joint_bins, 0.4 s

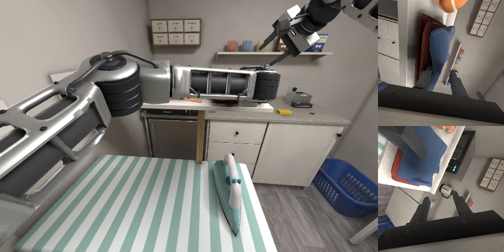R joints 112 11 -73 32 89 -65 -124, 714 -107 1369, 72 39 -58, 24 65 73, 55. L joints 109 0 -103 69 35 -71 2, 667 -35 1264, 97 9 -23, 23 5 97, 42. Torso joints 484. Base. Head 14 29. Camera 128 22 1384, 85 22 -48, 25 -97 0

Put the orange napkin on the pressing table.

128 128 128 127 128 128 127 127 136 133 127 154 132 111 139 98 128 128 128 128 128 128
